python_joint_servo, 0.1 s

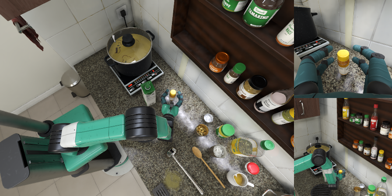R joints 29 59 111 -76 -75 101, 625 -47 101, 70 68 -21, 70 -72 0, 50, tips 18 -33 147, 18 33 146, -18 33 146, -18 -33 146. Torso joints 818. Camera 361 -277 897, 15 34 -93, 84 -54 -7
arm.servo_j([0.511, 1.023, 1.929, -1.325, -1.311, 1.757])
arm.gripper.move(0.050)
arm.move_thumb(0.018, -0.033, 0.147)
arm.move_index(0.018, 0.033, 0.146)
arm.move_middle(-0.018, 0.033, 0.146)
arm.move_ring(-0.018, -0.033, 0.146)
torso.move(0.818)

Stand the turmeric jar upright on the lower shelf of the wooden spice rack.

arm.servo_j([0.499, 1.092, 1.894, -1.303, -1.317, 1.721])
arm.gripper.move(0.042)
arm.move_thumb(0.018, -0.032, 0.147)
arm.move_index(0.018, 0.032, 0.146)
arm.move_middle(-0.018, 0.032, 0.146)
arm.move_ring(-0.018, -0.032, 0.146)
